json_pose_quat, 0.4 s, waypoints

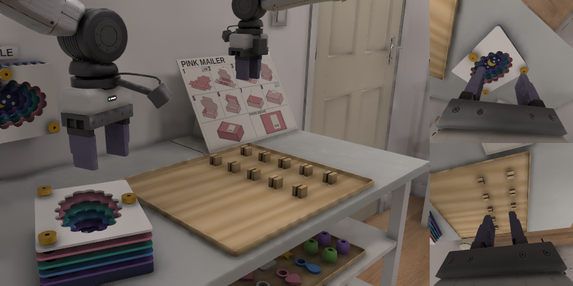R 67 -281 246, 0 0 -100, -21 -98 -1, 30. L -18 280 197, 0 0 -100, -15 99 0, 59. Base. Camera -508 675 400, 55 -78 -29, -81 -58 0
{"right": {"position": [0.067, -0.281, 0.246], "rotation": [0.002, -0.995, 0.104, -0.002], "gripper": 0.030}, "left": {"position": [-0.018, 0.280, 0.197], "rotation": [0.001, 0.073, -0.997, 0.000], "gripper": 0.059}, "base": [0.000, 0.000, 0.000]}

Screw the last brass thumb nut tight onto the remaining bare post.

{"left": {"position": [-0.033, 0.233, 0.222], "rotation": [0.002, 0.419, -0.908, 0.000]}}
